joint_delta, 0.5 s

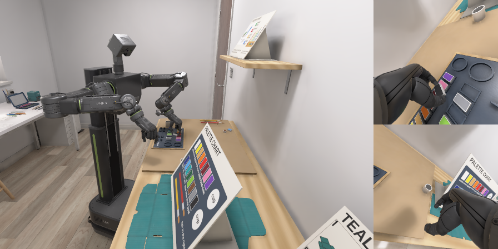R joints 117 86 -115 125 68 -62 44, 462 -340 139, 0 0 -100, 100 2 0, 27, tips 12 12 105, 13 66 106, 5 37 62, -9 34 56, -18 33 50. L joints 98 14 -111 113 54 -79 110, 461 -30 56, -1 -1 -100, -100 -2 1, 15, tips 13 -20 104, 13 -57 105, 5 -38 53, -9 -34 48, -18 -34 43. Torso joints 692. Base. Camera 921 -1113 563, -32 88 -36, 94 35 3

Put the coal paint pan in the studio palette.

R500498500501500499502499t500500500i500500500m500500500r500500500l500500500 L582294420400660482743485t501485496i502514496m500500501r500499499l500499499 B500500500
